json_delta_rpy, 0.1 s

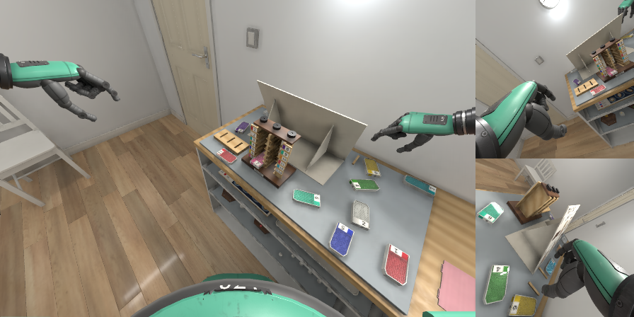R 482 -486 194, 31 0 -95, 50 85 16, 43, tips 15 7 125, 15 86 126, 6 43 74, -10 40 66, -21 39 60. L 467 341 334, 26 -23 -94, -72 60 -35, 38, tips 15 -10 124, 15 -83 125, 6 -44 74, -10 -40 66, -22 -39 59. Base. Head 0 45. Camera 100 0 540, 68 0 -74, 0 -100 0

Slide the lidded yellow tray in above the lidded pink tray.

{"right": {"position": {"x": 1.2, "y": -11.1, "z": -17.6}, "rotation": {"roll": -1.9, "pitch": -0.6, "yaw": 1.6}, "grip": 0.42, "thumb": {"thumb_x": 0.0, "thumb_y": -6.5, "thumb_z": 0.0}, "index": {"index_x": 0.0, "index_y": 3.9, "index_z": 0.0}, "middle": {"middle_x": 0.0, "middle_y": 1.0, "middle_z": 1.0}, "ring": {"ring_x": 0.0, "ring_y": 1.0, "ring_z": 1.0}}}
